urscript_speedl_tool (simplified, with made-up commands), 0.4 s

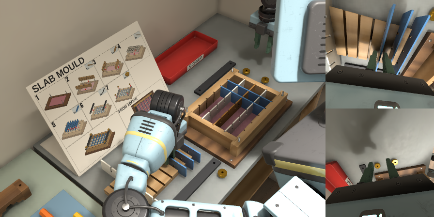R 335 873 1193, 0 100 -1, 76 -1 -65, 36. L -7 924 740, 0 100 0, 65 0 76, 17. Base. Camera 971, -2 70 71, 100 2 0

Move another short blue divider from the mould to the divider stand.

right: speedl(in_tool([0.000, 0.000, 0.000, 0.00, 0.00, 0.00]), a=5)
right: rq_move(172)
left: speedl(in_tool([-0.006, 0.050, -0.142, 0.00, 0.00, 0.00]), a=5)
left: rq_move(215)
set_base([0.000, 0.000, 0.000])
